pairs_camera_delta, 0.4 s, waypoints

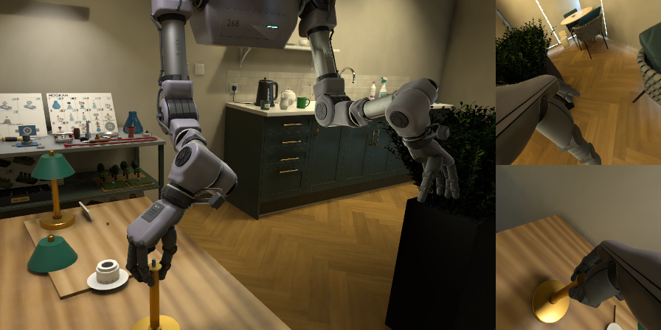R -174 207 708, -4 96 27, -73 16 -67, 9, tips 15 34 125, 21 58 126, 5 58 125, -12 42 56, -28 39 52. L 447 71 896, -1 100 9, -86 4 -51, 96, tips 15 12 123, 26 -105 124, 5 -106 125, -16 -106 122, -40 -102 103. Base. Camera 1303, 5 -96 -27

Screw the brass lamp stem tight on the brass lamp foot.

R: position x=-3 y=+2 z=+1 rotation rx=-2.1 ry=+46.2 rz=+13.5 grip=-9 thumb thumb_x=+3 thumb_y=+23 thumb_z=-9 index index_x=-1 index_y=-11 index_z=-4 middle middle_x=+0 middle_y=-11 middle_z=-5 ring ring_x=+0 ring_y=+0 ring_z=+0 little little_x=+0 little_y=+0 little_z=+0 | L: position x=+0 y=+0 z=+0 rotation rx=+0.0 ry=+0.0 rz=+0.1 | base forward=+0 left=+0 turn_left=+0.0
